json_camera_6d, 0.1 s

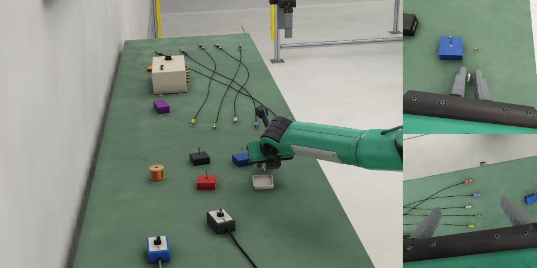R 245 -308 1971, 5 93 36, 5 36 -93, 110. L 163 73 1750, -9 34 94, 99 -11 13, 15. Camera 735, -5 -93 -36
{"right": {"position": [0.245, -0.308, 1.971], "rotation": [0.997, -0.066, 0.031, 0.052, 0.360, -0.931], "gripper": 0.110}, "left": {"position": [0.163, 0.073, 1.750], "rotation": [-0.145, -0.935, 0.322, 0.986, -0.107, 0.131], "gripper": 0.015}}

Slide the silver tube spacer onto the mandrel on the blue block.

{"right": {"position": [0.245, -0.308, 1.971], "rotation": [0.997, -0.065, 0.031, 0.052, 0.361, -0.931], "gripper": 0.110}, "left": {"position": [0.165, 0.076, 1.752], "rotation": [-0.141, -0.938, 0.318, 0.986, -0.103, 0.132], "gripper": 0.015}}
